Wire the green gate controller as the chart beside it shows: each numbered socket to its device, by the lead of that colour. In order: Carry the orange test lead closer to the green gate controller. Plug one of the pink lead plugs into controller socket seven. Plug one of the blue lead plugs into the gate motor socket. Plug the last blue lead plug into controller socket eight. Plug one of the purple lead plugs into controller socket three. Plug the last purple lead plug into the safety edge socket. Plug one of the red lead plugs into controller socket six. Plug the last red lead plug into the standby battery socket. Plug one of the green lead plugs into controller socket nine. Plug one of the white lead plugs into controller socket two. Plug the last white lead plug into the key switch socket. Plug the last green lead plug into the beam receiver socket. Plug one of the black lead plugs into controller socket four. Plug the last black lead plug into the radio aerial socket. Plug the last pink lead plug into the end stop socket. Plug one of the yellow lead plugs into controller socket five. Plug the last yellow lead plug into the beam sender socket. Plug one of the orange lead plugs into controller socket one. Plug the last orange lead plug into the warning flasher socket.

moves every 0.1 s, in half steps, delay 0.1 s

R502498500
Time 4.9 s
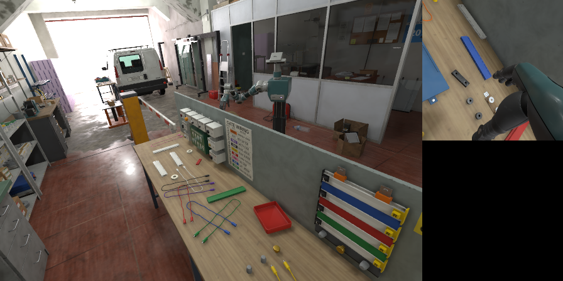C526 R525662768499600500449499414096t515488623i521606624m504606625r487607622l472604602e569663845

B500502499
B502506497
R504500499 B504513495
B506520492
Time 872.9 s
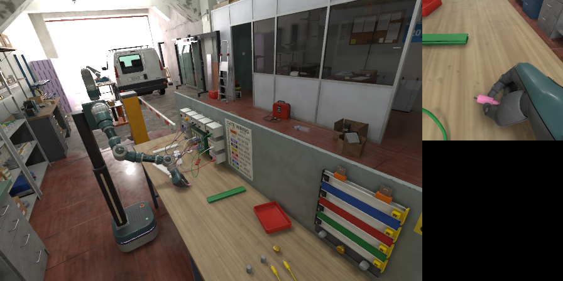C526 R438723541559581505505503400001t516536623i516561624m507543567r490540559l479540554e330655556

R491438504497502496500t501513496i501487496l500501498
R483416507495504493500t501506498i501493498m500501498
R477406516490508490500i501494498r499501499l500501499e480478465
R475402521487512486500t501508498i501492498m500501499e485482472
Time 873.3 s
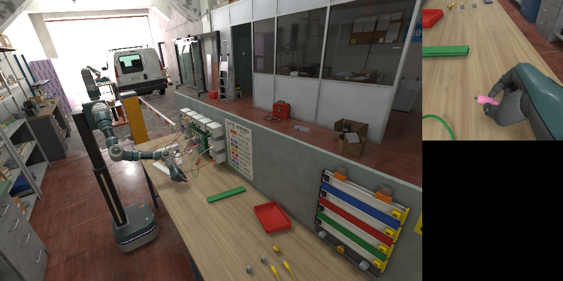C526 R436709542562579502503500400001t516536623i516560624m507544564r490541557l478541552e326652551

R474406527485512484500t501510497i501490497r500501499e487490482
R477406531487510484500t501512496i501488496r500501499e490492488
R477406532489506486500t502514495i503486495e494490487
R480408534494502489500t502516494i503484494e497486484
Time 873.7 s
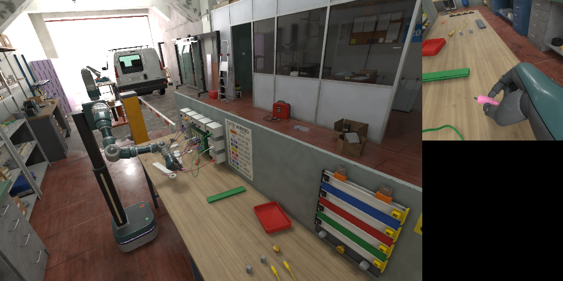C526 R431689547569571490495491401001t516536623i516560624m507545563r490542556l478542551e323649546

R484408537499496492500e499480482
R489408541503490495500t502516494i502483494e503476481
R491410542508486497500e503474481
R492412544510484498500e505472481
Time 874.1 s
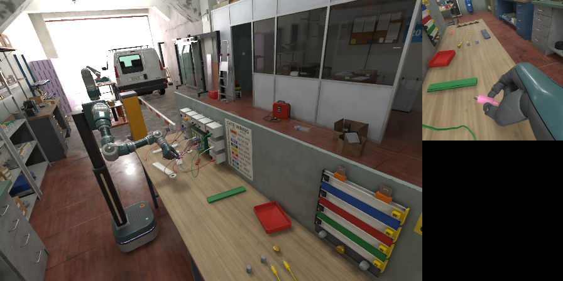C526 R428671555573568493498491400001t516536623i516560624m507545563r490543556l478542551e322645542

R497414549511482502500t501514495i502486495e512472486
R504418554511478504500t501508498i501492498m500501499r500501500e521474492
R518428564511476506500t501506498i501494498e533476500
R529444572512474510500t501507498i501493497e546474506
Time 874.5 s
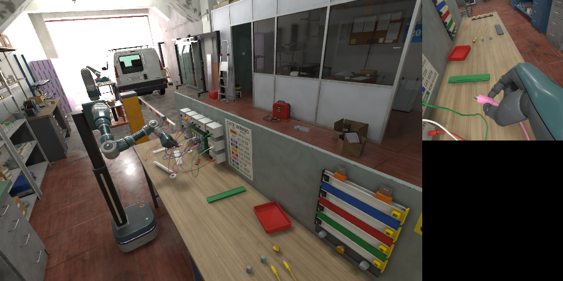C526 R428653566572569508512499401002t516536624i516560625m507545562r490543556l478542551e325640539

R540460578510472512500t501509497i502491497
R547476581511472514500t501512496i502489496
R553484582509472517500t501513496i502487496
R553490582509470517500t501515495i502485495
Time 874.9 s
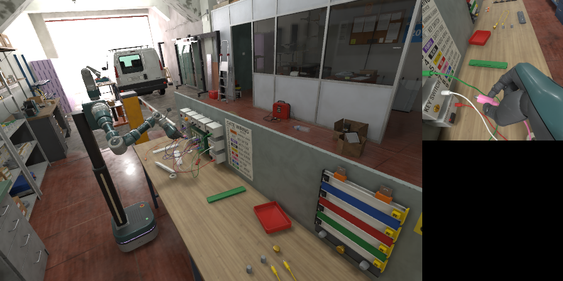C526 R437646583561574526531508405002t516536623i516560624m507545562r490543556l478542551e337635543

R555492582509472517500t501517494i502483494
R557496579509476515500
R558500573506482511500t501517494i503483493
R556508563505488505500
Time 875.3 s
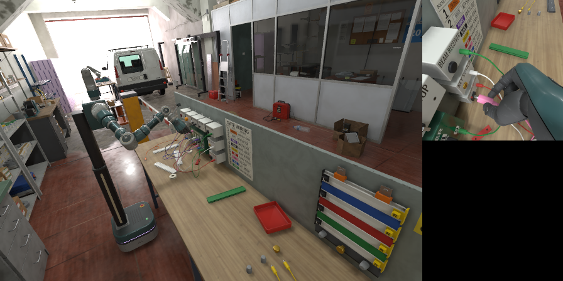C526 R449646600546579541546518413001t516536624i516560625m507545562r490543556l478542551e350636556

R547510548502494502500
R534510532e527496540
R520506519
Rt502512496i502489496
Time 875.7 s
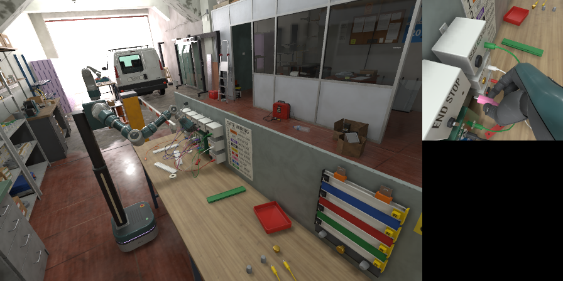C526 R459648609542580543549520415001t515536624i516559624m507545562r490543556l478542551e359636568

R498498500t502507498i501494498
hold
hold
hold
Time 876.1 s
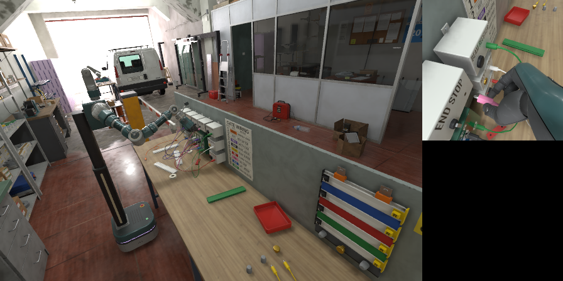C526 R459648609543579543549520415002t516535624i516560624m507545562r490543556l478542551e359636569

hold
R494498501
hold
hold
hold
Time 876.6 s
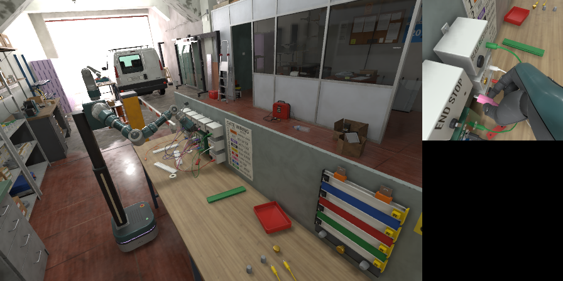C526 R459648609543579543549520415002t516535624i516560624m507545562r490543556l478542551e359636569

R502496502496500509500
R507496505491498518500
R517496513489498520500
R519496517491500518500
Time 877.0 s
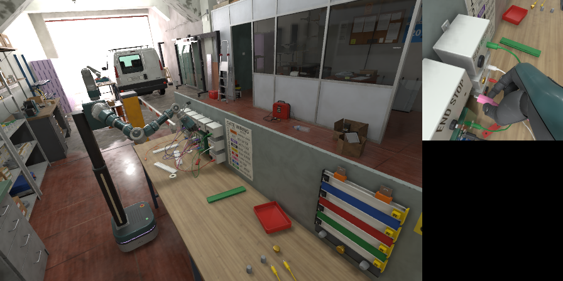C526 R460648610536584541548521415002t516535624i516560624m507545562r490543556l478542551e362634572

R512494512494500511500
hold
hold
hold
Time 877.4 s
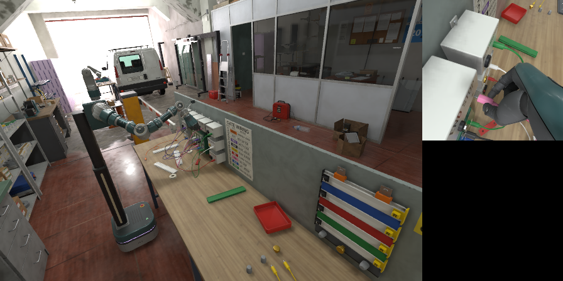C526 R463648611530588537547521414002t516535624i516560624m507545562r490543556l478542551e366630579

hold
R496498503
hold
R496496503498500502500
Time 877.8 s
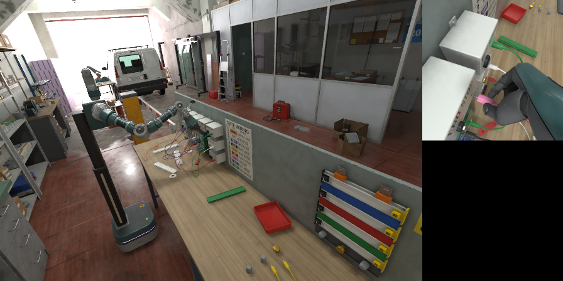C526 R463648611530588537546521414002t516535624i516560624m507545562r490543556l478542551e366630579

R499496504
R501496504
R501498504
R503498504
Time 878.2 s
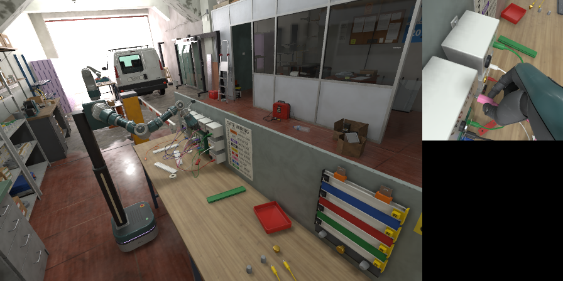C526 R464648612529588537546521414002t516535624i516560624m507545562r490543556l478542551e367630580

R503498504
hold
R499496504t500508498i501492498
R499498504t501510497i502490497
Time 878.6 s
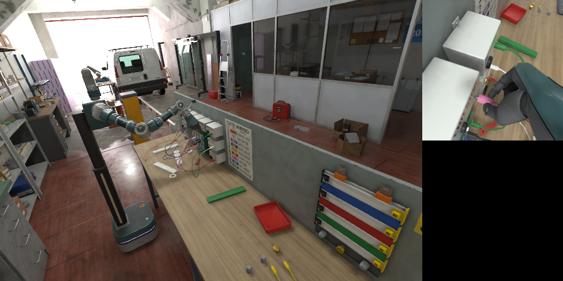C526 R464648612529588537546521414002t516536624i516560624m507545562r490543556l478542551e368629581

R499498504t501508498i501492498
R501498504t502509497i502490497
Rt502511496i502488496
Rt502513496i502486495
